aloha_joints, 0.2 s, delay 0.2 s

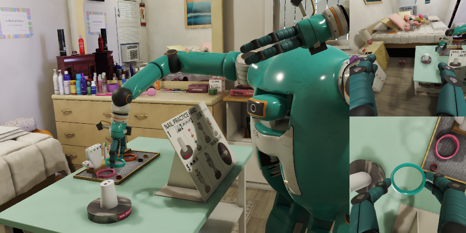R joints 84 77 -87 92 -93 63 -27, 522 -388 120, 17 -5 -98, -47 -88 -3, 69, tips 0 -43 146, 12 43 146, -12 43 147. L joints 24 82 42 139 -79 68 -74, 355 230 510, 73 -57 -37, -65 -74 -15, 126, tips 0 75 145, 12 -74 147, -12 -74 147. Torso joints 475. Base. Camera 799 849 564, -38 -90 -23, -92 40 -5
[0.417, 1.424, 0.736, 2.423, -1.383, 1.187, -1.283, 1.00, 0.000, 0.075, 0.145, 0.012, -0.074, 0.147, -0.012, -0.074, 0.147, 1.459, 1.352, -1.523, 1.607, -1.615, 1.101, -0.468, 0.55, 0.000, -0.043, 0.146, 0.012, 0.043, 0.146, -0.012, 0.043, 0.147, 0.475, 0.000, 0.000, 0.000]

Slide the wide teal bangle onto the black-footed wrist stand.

[0.416, 1.423, 0.735, 2.423, -1.383, 1.187, -1.284, 1.00, 0.000, 0.075, 0.145, 0.012, -0.074, 0.147, -0.012, -0.074, 0.147, 1.547, 1.093, -1.482, 1.426, -1.552, 1.266, -0.243, 0.43, 0.000, -0.035, 0.145, 0.012, 0.035, 0.146, -0.012, 0.036, 0.146, 0.475, 0.000, 0.000, 0.000]
